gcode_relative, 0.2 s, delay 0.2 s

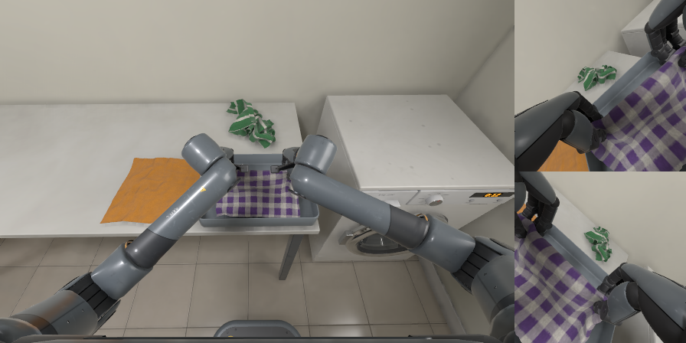R 547 -100 931, -4 0 -100, 99 12 -4, 0, tips 17 42 122, 24 58 125, 6 57 125, -13 52 121. L 549 94 930, -4 2 -100, -99 9 4, 0, tips 15 -44 121, 24 -57 125, 6 -57 125, -13 -50 121. Base. Head 0 52. Camera 125 0 1484, 62 0 -78, 0 -100 0

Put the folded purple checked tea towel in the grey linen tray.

T1 G91 G1 X7.1 Y-0.1 Z-7.2
T2 G91 G1 X7.5 Y0.9 Z-6.8
